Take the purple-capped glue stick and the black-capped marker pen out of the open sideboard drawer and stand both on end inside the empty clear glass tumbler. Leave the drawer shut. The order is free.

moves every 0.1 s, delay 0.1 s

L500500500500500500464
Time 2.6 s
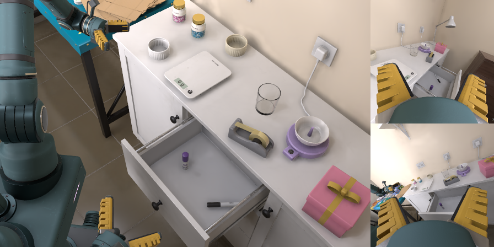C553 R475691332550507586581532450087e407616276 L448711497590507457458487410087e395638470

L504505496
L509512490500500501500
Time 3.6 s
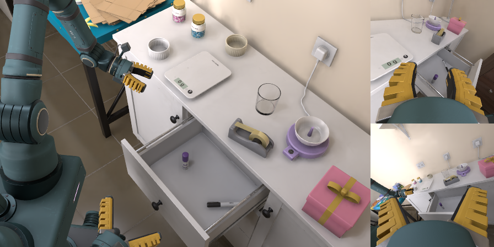C553 R475691332551507586581532450087e407616276 L472744471588540474477489403053e407644473

L531545465507493516500
L530545466506493516500
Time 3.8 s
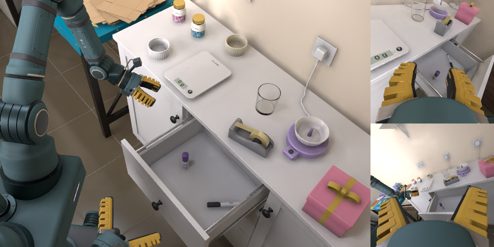C553 R475691332551507586581532450087e407616276 L479754463584551481483491402053e414648475

L529543468506493516500
L528544467506492516500
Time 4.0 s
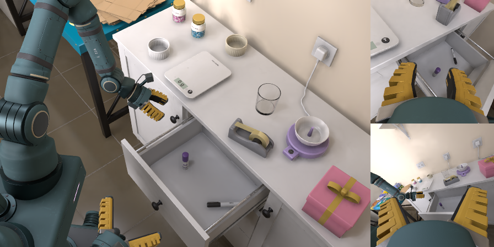C553 R475691332551507586581532450087e407616276 L485763456579560487489493401053e423654475

L527545469506493514500
L526545472506494512500e559532482
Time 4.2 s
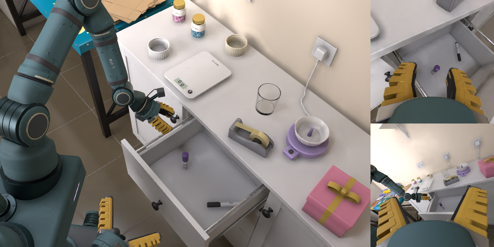C553 R475691332551507586581532450087e407616276 L491773449572569493494496400053e437660473

L521539478504496508500
L515530484502497504500
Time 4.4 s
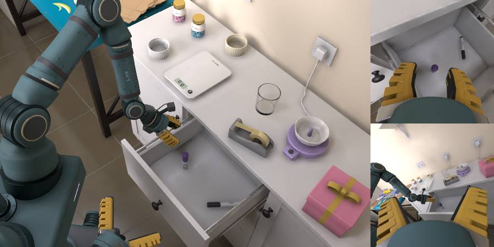C553 R475691332551507586581532450087e407616276 L496782444568573497497499400053e447666470

L509519491
L503508497
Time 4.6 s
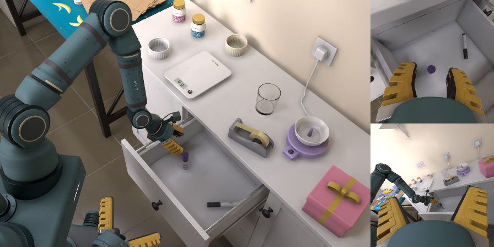C553 R475691332551507586581532450087e407616276 L498786442567574498498500400053e450669468

hold
hold
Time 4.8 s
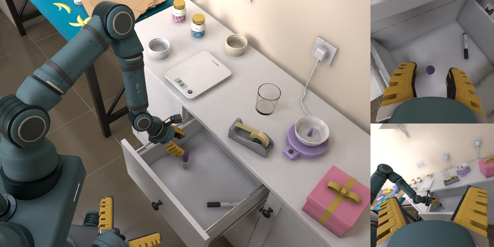C553 R475691332551507586581532450087e407616276 L498787442567574499498500400053e452671468

hold
hold
L504507500
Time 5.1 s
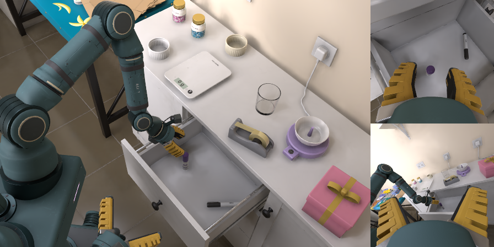C553 R475691332551507586581532450087e407616276 L498787442567574499498500400053e451671468

L508515500
L511524500
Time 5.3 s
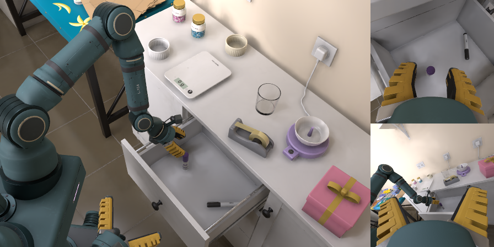C553 R475691332551507586581532450087e407616276 L500790442567574499498500400053e453674468

L513529501
L512526500e508526500
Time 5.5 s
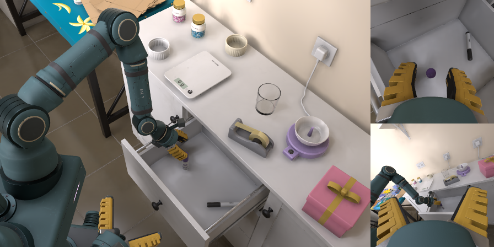C553 R475691332551507586581532450087e407616276 L502796442567574499498500400053e455680467

L510521500e506523499
L508515500e504516499
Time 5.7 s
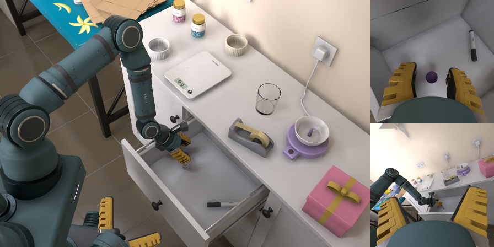C553 R475691332551507586581532450087e407616276 L505801442567574499498500400053e457685467

L506512500e504511498
Le502507499
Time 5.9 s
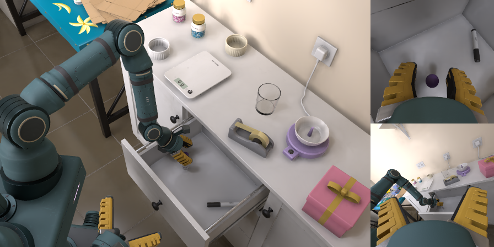C553 R475691332551507586581532450087e407617276 L506803442567574499498500400053e457688467

L500502500
hold
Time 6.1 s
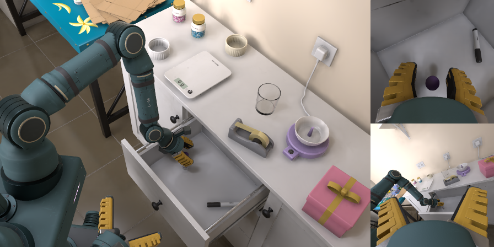C553 R475691332550507586581532450087e407617276 L506804442567574499498500400053e458688467

hold
L500500500500500501460
L500500500500500501460
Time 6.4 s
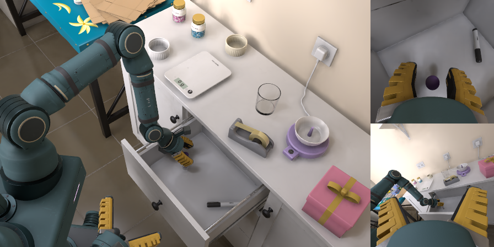C553 R475691332550507586581532450087e407617276 L506804442567574499498500400053e458688467

L500500500500500500460
hold
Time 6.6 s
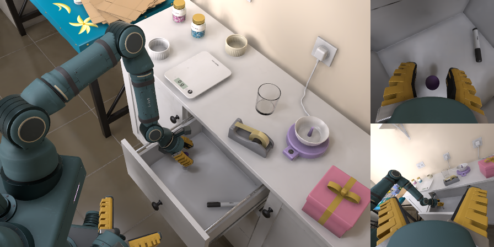C553 R475691332550507586581532450087e407617276 L506804442567575499498500400046e458688467

L500500500500500500477
hold
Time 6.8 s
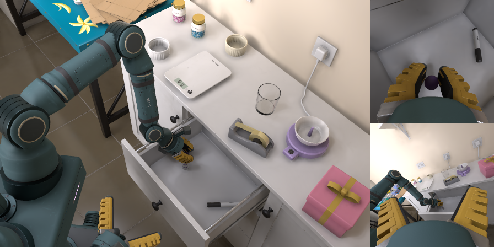C553 R475691332550507586581532450087e407617276 L506804442567574499498500400020e458688467

L500498500
L499490500500500500492
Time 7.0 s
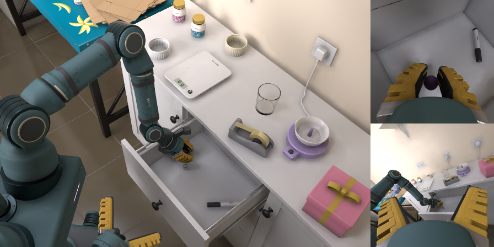C553 R475691332550507586581532450087e407617276 L506804442567575499498500400020e458688467

L499480499
L500466498
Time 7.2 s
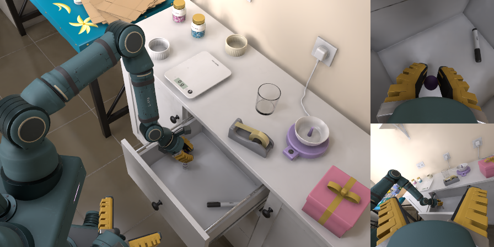C553 R475691332550507586581532450087e407617276 L506801442567574499498500400020e457684466

L503455497e499454487
L507448496e501445477
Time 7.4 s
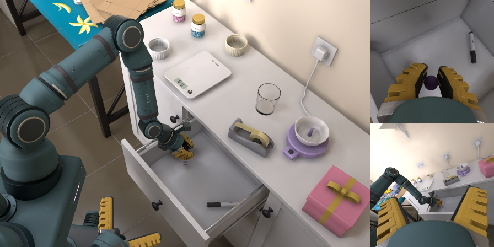C553 R475691332550507586581532450087e407616276 L506793441567575499498500400020e457674464

L510445496e500441470
L511445498500499500500e496443466
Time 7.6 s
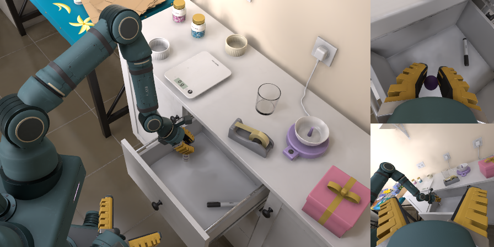C553 R475691332550507586581532450087e408616276 L508782441567574499498500400020e457662458

L513444500500497500500e491445465
L516445502500496500500e487450466
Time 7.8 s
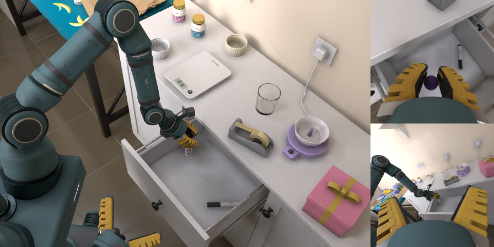C553 R475691332550507586581532450087e407616276 L510770440567574499499500400020e455650451

L519447504500496500500e484456469
L523448508500496500500e482463473
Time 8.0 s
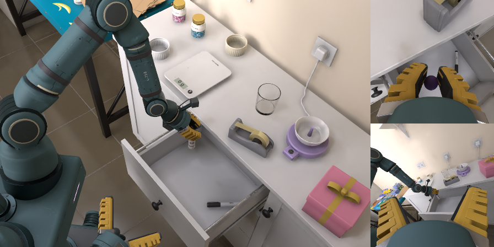C553 R475691332550507586581532450087e407616276 L513758441567574501502500400020e452640444

L525452512501496500500e484471478
L530455517501496500500e487479483
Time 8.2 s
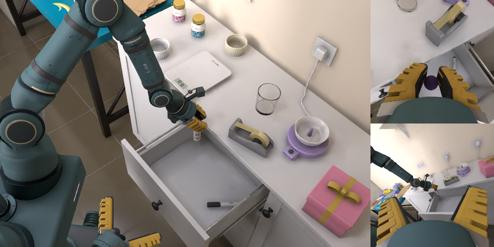C553 R475691332551507586581532450087e407616276 L518748443567574503505500400020e448634439

L533461521500496500500e492488490
L536466526500496500500e496497500
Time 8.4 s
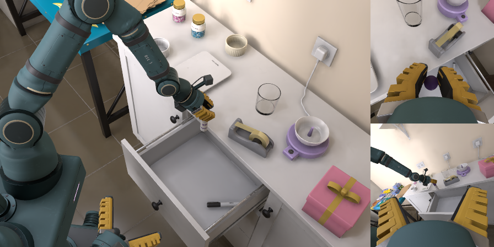C553 R475691332551507586581532450087e407616276 L525738447567574505508500400020e446631437

L539470530500496500500e499505511
L540474531500496500500
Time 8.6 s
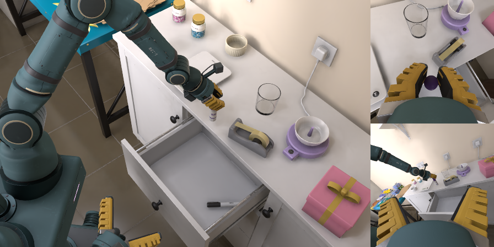C553 R475691332550507586581532450087e407616276 L533731452566575507511500401020e446632439

L540476531500497500500
L538476530500497499500
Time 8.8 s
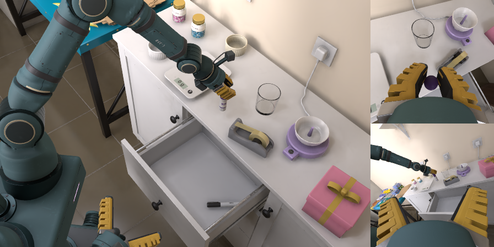C553 R475691332551507586581532450087e407616276 L541726459566575509514500401020e446636444

L535479527e505523523
L526485519e506519517
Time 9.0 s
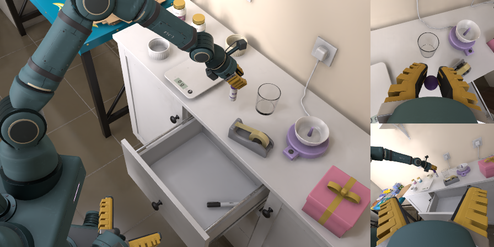C553 R475691332551507586581532450087e407616276 L549721466566575510516500401020e447641449

L517491513e505513510
L509495505e503506504
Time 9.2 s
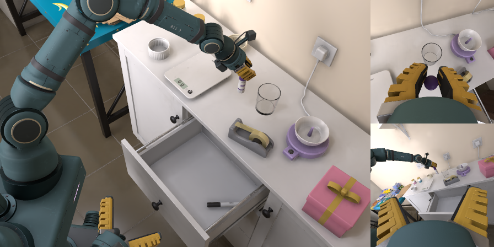C553 R475691332550507586581532450087e407616276 L554718470566575510516500401020e448643452

hold
L500499500
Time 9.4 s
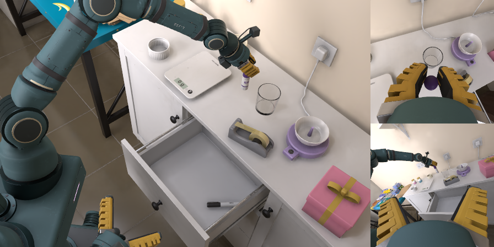C553 R475691332550507586581532450087e407616276 L556718470566574510516500401020e449644452

hold
L501500500
L509500501
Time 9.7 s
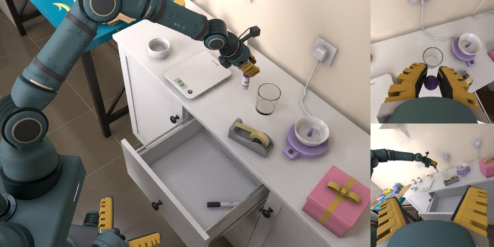C553 R475691332550507586581532450087e407616276 L556717470566574510516500401020e449644452

L518500502
L530500503
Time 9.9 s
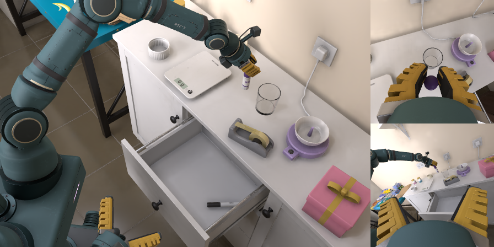C553 R475691332551507586581532450087e407616276 L558717471566574510516500401020e451647453

L538501505e526535502
L544505506
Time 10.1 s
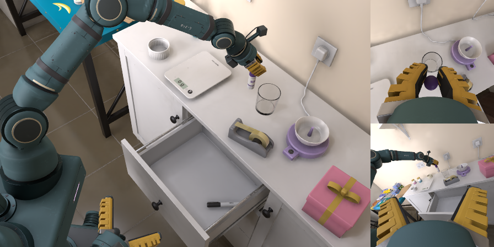C553 R475691332551507586581532450087e407616276 L565717471566574510515500401020e456654453

L542511507
L533521504
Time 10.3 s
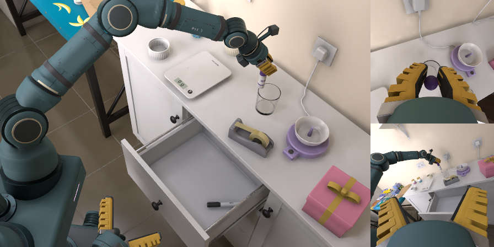C553 R475691332551507586581532450087e407616276 L574719473566575510516500401020e464665452

L520532502
L508539502
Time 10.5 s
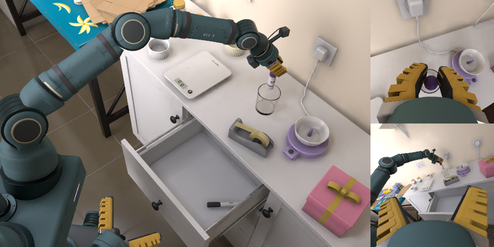C553 R475691332551507586581532450087e407616276 L580724474566575510516500401020e468673450

L502541500
L500536500
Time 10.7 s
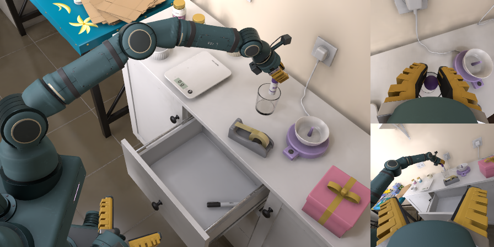C553 R475691332551507586581532450087e407616276 L582730474566574510516500401020e469676450

L500527500
L499518501
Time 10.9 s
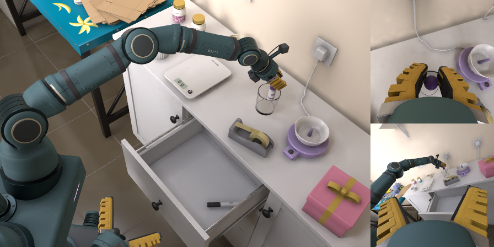C553 R475691332551507586581532450087e407616276 L582740474566574510516500401020e470681451

L499513500
L500507499
